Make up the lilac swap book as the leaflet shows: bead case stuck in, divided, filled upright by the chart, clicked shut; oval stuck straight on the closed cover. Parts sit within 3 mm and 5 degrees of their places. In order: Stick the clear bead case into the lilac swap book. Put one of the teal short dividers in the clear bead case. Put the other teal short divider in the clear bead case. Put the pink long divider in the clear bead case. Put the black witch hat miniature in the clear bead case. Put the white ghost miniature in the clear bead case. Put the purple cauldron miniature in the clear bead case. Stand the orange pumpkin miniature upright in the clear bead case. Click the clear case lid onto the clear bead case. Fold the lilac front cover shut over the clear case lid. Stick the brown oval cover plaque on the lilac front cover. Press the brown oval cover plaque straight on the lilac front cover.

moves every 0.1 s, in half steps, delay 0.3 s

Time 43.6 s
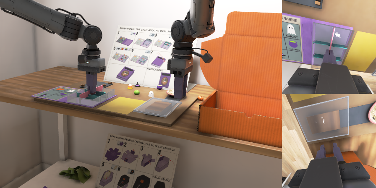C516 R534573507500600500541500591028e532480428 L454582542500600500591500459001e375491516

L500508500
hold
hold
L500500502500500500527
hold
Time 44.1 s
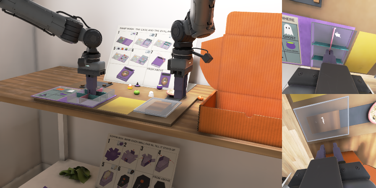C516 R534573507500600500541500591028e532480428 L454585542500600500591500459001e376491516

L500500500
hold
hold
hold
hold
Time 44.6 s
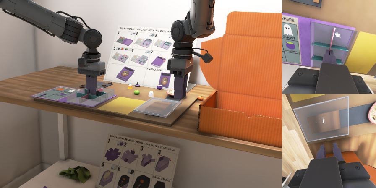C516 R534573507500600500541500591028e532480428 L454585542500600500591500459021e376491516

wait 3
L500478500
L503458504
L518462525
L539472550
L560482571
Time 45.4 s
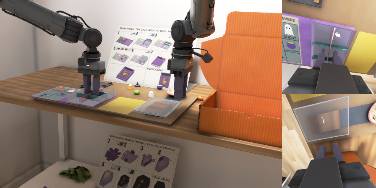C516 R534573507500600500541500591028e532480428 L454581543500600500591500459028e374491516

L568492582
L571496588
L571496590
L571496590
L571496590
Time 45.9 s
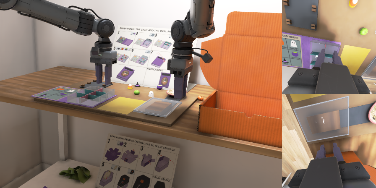C516 R534573507500600500541500591028e532480428 L468576560500600500591500459028e393496521

L571498588
L569498586
L561502577
L548510561
L533522539
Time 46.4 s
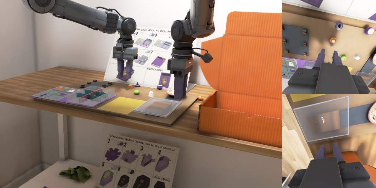C516 R534573507500600500541500591028e532480428 L489575587500600500591500459028e418495538

L518526521
L506518509
hold
hold
hold
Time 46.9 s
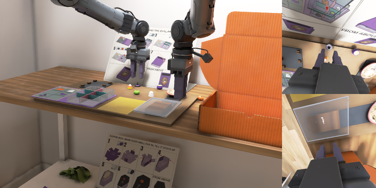C516 R534573507500600500541500591028e532480428 L497580597500600500591500459028e430490549

hold
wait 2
L500518500
L500534502
L500534502
L500526502
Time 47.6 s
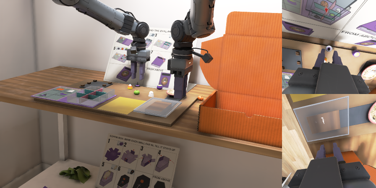C516 R534573507500600500541500591028e532480428 L497582598500600500591500459028e431489549

L500514500
L500504500
hold
hold
L500500500500500500482
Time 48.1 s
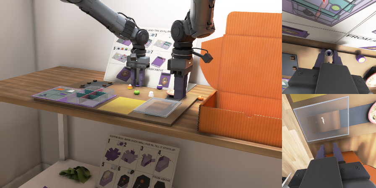C516 R534573507500600500541500591028e532480428 L497587598500600500591500459028e434487552

hold
hold
hold
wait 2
L500500498
hold
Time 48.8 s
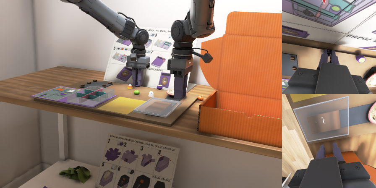C516 R534573507500600500541500591028e532480428 L497587598500600500591500459013e434487552

hold
hold
L500486500
L498470498
L485456484
L468450465
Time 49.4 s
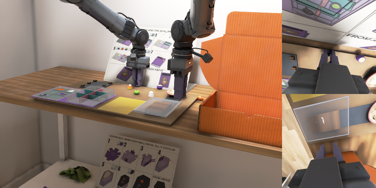C516 R534573507500600500541500591028e532480428 L497586598500600500591500459013e433488551

L445464438
L430484418
L422496409
L422500409
L422502409
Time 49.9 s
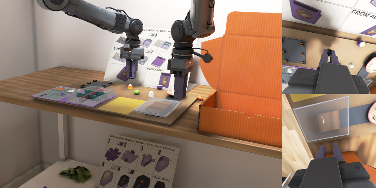C516 R534573507500600500541500591028e532480428 L484576582500600500591500459013e414496536

L421502410
L421500410
L422500409
L422500409e406470473
L425500413e410466484
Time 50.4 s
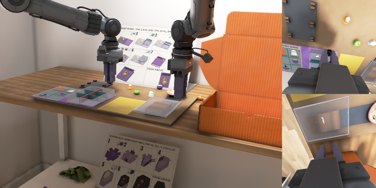C516 R534573507500600500541500591028e532480428 L465576560500600500591500459013e388495518

L433502424e423468490
L445506434e439472496
L460512452e460480500
L473516470e480488501
L488512486e494496499
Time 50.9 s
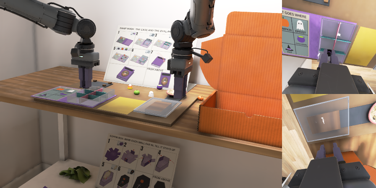C516 R534573507500600500541500591028e532480428 L446576537500600500591500459013e365486514

Le500500498
hold
hold
hold
hold
hold
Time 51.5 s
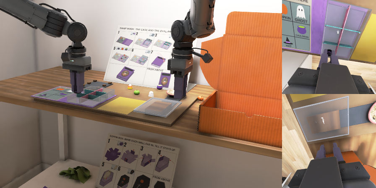C516 R534573507500600500541500591028e532480428 L442578533500600500591500459013e362485514

L500512500
L500524500
L502526500
L502526500
L500522500
L500516500
L500508500
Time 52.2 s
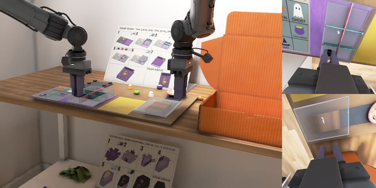C516 R534573507500600500541500591028e532480428 L442583533500600500591500459013e365486514

hold
hold
hold
L500500500500500500505
hold
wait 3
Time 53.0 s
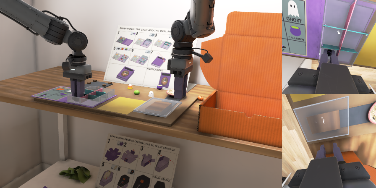C516 R534573507500600500541500591028e532480428 L442586533500600500591500459013e366487514

hold
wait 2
Le497500509
Le495500521
Le494500527
L500494500500500500510e491498522
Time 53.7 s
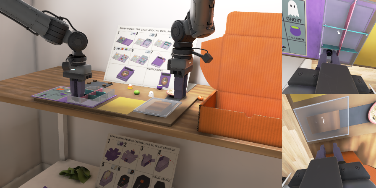C516 R534573507500600500541500591028e532480428 L442586533500600500591500459018e366487514

L500476500e487496508
L500464500e484492499
L500460500e486490498
L513462506500504500500e498498502
L545470517500514500500e526516508
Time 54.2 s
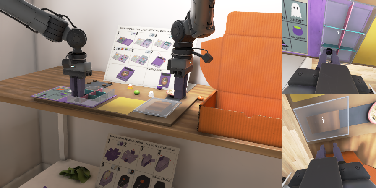C516 R534573507500600500541500591028e532480428 L442582533500600500591500459020e363486519

L577480528500524500500e559532513
L599490537500528500500e584538517
L608496541498530500500e601538522
L612498543498530500500e607532525
L613500545500530500500e610524529
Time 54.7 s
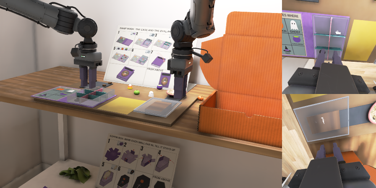C516 R534573507500600500541500591028e532480428 L457575539500600500584500445028e373491521

L612500543500532500500e611516533
L612500543500532500500
L612498543500532500500
L606502540500530500500
L591508534500526498500
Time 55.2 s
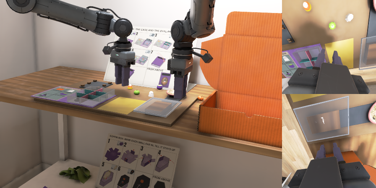C516 R534573507500600500541500591028e532480428 L492575552500600500561500421028e404497531

L569516525500520498500
L543526515500512500500
L522524509502506500500
L507512505
hold
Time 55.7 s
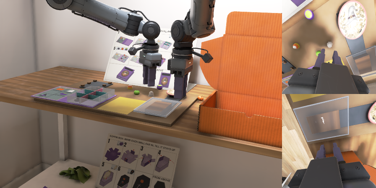C516 R534573507500600500541500591028e532480428 L511578559499600500545500411028e429492541

L500500500
hold
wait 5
Le503496516
Le507492529
L500500502e509490531
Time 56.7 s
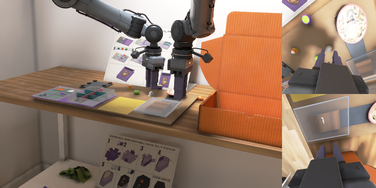C516 R534573507500600500541500591028e532480428 L512580560500600500544500410028e431491542

Le511488531
L500506500e514488526
L500522500498500500500e517488516
L502532500
L502532500
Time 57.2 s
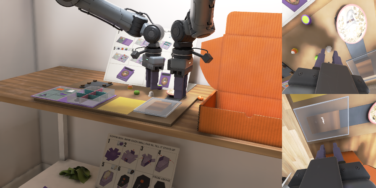C516 R534573507500600500541500591028e532480428 L512580560500600501544501410028e433488550

L500524502
L498510500
hold
hold
hold
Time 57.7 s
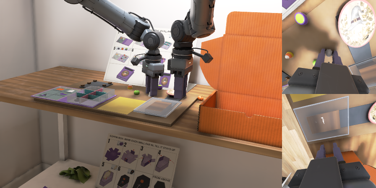C516 R534573507500600500541500591028e532480428 L512587560500600500544500410028e438486550

L500500500500500500489
hold
hold
hold
hold
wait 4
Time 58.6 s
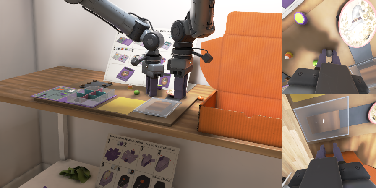C516 R534573507500600500541500591028e532480428 L512587560500600500544500410020e437486550

hold
L500486500
L498470500500502500500
L485456496500510500500
L466452493500518500500
L436464490500532500500
L413482486500546500500
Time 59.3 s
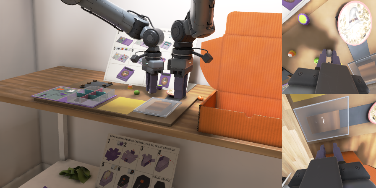C516 R534573507500600500541500591028e532480428 L511581560500600500541500409020e432488550

L400494484498554502500
L400498482498554502500
L404500483500552500500
L406502483500548500500
L417504487498540502500
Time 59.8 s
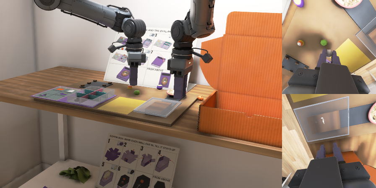C516 R534573507500600500541500591028e532480428 L488575556500600500500500400020e409493551

L433506489498532502500
L454512491498526500500
L471516495500522500500e480486526
L486510498500512500500
L496504501
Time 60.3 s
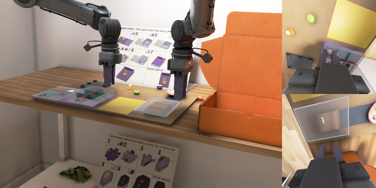C516 R534573507500600500541500591028e532480428 L467577552500600500464500407020e391490557

hold
hold
hold
hold
hold
L500510500
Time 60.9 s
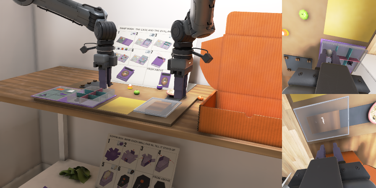C516 R534573507500600500541500591028e532480428 L466578552500600500459500409020e390489559

L500522500
L500528500
L500526502
L500522502
L500516500
L500508498
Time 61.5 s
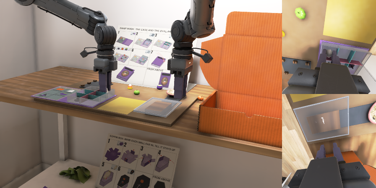C516 R534573507500600500541500591028e532480428 L466585552500600500460500409020e391489560

L500502500
hold
hold
L500500500500500500506
hold
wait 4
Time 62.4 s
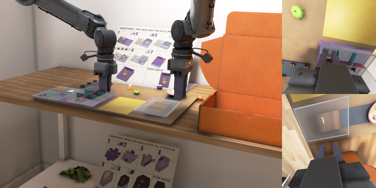C516 R534573507500600500541500591028e532480428 L466586552500600500460500409020e392489560

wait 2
R496500527500516500500 L500482500
R491502558500532500500 L500464500500500500503
R485502585500544500500 L496460503
R485502598500554500500 L494462503
R485502608500560500500 L471468511
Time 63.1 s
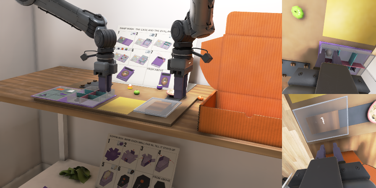C516 R533573513500600500552500586028e528484433 L466582552500600500459500409026e390489560

R484502614500562500500 L442474519
R482500616502564500500 L415486528
R482500614500564500500 L404494532
R484502614500564500500 L396500533
R484502614502562498500 L394500535
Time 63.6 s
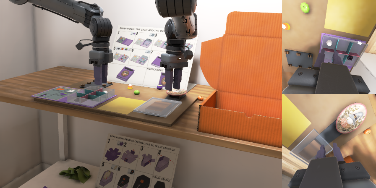C516 R529574540500600500587500549028e519495457 L457574555500600500460500409029e378485560

R484502612500562498500 L398500533
R483502610500560500500 L400500532
R486506600502554500500 L410500531
R489514581502546500500 L425500524e453450510
R494524552500530500500 L444500515
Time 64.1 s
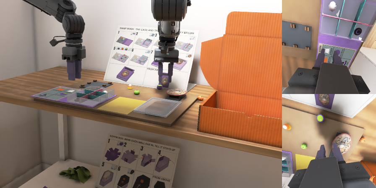C516 R524574571500600500599500489028e518496487 L428574564500600500459500409029e355470564

R497528529500516500500 L460500515
R500518510 L481500505
L494500501
hold
hold
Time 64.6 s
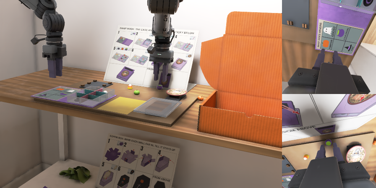C516 R522580588500600500591500459028e516492504 L411574570500600500460500409029e346461565

hold
hold
hold
R498514500
R498528500
R498528500
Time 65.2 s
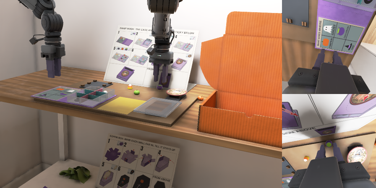C516 R522580588500600500591500459028e516492503 L411574570500600500460500409029e346461565

R500520500
R500510500
hold
hold
R500500500500500500493
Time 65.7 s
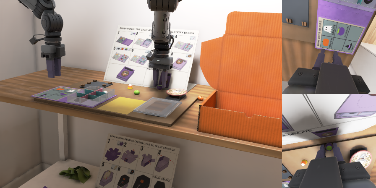C516 R522586588500600500591500459028e516491506 L411574570500600500460500409029e346461565

hold
hold
hold
hold
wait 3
R500486500
